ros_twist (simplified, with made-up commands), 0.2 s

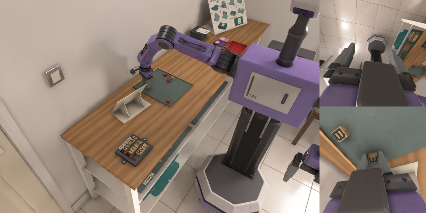R 74 -718 37, 0 0 -100, 34 94 0, 32. L 573 191 469, 0 0 -100, 0 -100 0, 94. Base. Camera 1018 36 1033, -58 -40 -71, -57 82 0

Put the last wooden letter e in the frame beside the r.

right_twist: {linear: {x: 0.002, y: 0.000, z: -0.001}, angular: {x: 0.00, y: 0.00, z: 0.00}}
right_gripper: {position: 0.019}
left_twist: {linear: {x: 0.000, y: 0.000, z: 0.000}, angular: {x: 0.00, y: 0.00, z: 0.00}}
left_gripper: {position: 0.094}
cmd_vel: {linear: {x: 0.000, y: 0.000}, angular: {z: 0.00}}
